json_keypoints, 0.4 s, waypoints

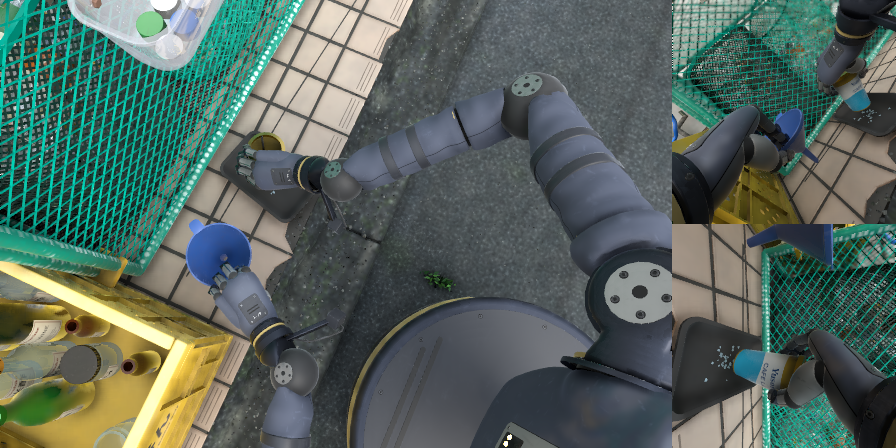R 610 -310 123, 49 -46 -74, 75 65 9, 57, tips 14 10 124, 21 81 125, 4 83 125, -12 82 121, -27 79 109. L 550 -84 181, 53 -18 -83, -68 49 -54, 1, tips 15 -35 125, 20 -51 126, 4 -51 124, -13 -49 122, -28 -51 109. Camera 359 -84 1058, 8 -17 -98, -91 -41 0
{"right": {"points": [551.5, -254.3, 211.6, 580.9, -334.9, 119.3, 638.9, -284.7, 126.1], "thumb": [14.4, 9.9, 124.3], "index": [20.7, 80.6, 125.4], "middle": [3.8, 83.0, 125.2], "ring": [-12.1, 81.8, 121.4], "little": [-27.1, 78.7, 109.3]}, "left": {"points": [486.0, -62.8, 280.6, 542.7, -78.7, 175.5, 557.4, -89.2, 187.2], "thumb": [14.9, -34.9, 124.6], "index": [20.2, -51.2, 125.8], "middle": [4.2, -51.4, 124.2], "ring": [-12.8, -49.5, 121.8], "little": [-27.9, -50.7, 109.3]}}

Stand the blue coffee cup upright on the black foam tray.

{"right": {"points": [542.6, -240.3, 199.2, 589.9, -324.6, 121.5, 630.6, -277.1, 119.9], "thumb": [13.3, 21.8, 123.4], "index": [20.7, 77.0, 125.2], "middle": [4.0, 76.7, 124.3], "ring": [-12.3, 79.9, 122.0], "little": [-27.1, 79.0, 109.3]}, "left": {"points": [486.4, -61.8, 280.7, 543.7, -78.0, 176.1, 557.4, -87.8, 186.9], "thumb": [14.7, -49.4, 119.6], "index": [20.2, -49.4, 124.5], "middle": [4.2, -51.6, 124.2], "ring": [-12.5, -46.7, 121.2], "little": [-27.8, -50.6, 109.3]}}
